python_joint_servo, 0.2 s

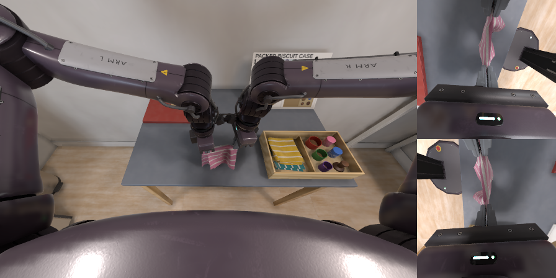R joints 112 37 -110 119 -71 13 72, 405 -105 167, -1 8 -100, 99 15 1, 3. L joints 113 18 -109 114 -67 14 105, 387 5 165, 1 -8 -100, -99 -15 0, 3. Torso joints 725. Base. Head 0 56. Camera 127 -1 624, 56 0 -83, 0 -100 0
right.servo_j([1.954, 0.652, -1.921, 2.080, -1.244, 0.225, 1.263])
right.gripper.move(0.003)
left.servo_j([1.964, 0.323, -1.895, 1.994, -1.162, 0.238, 1.826])
left.gripper.move(0.003)
torso.move(0.725)
base.move(0.000, 0.000, 0.000)
head.move(0.001, 0.978)

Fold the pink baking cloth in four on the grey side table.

right.servo_j([1.952, 0.697, -1.911, 2.146, -1.259, 0.208, 1.388])
right.gripper.move(0.004)
left.servo_j([1.977, 0.295, -1.906, 1.992, -1.140, 0.253, 1.757])
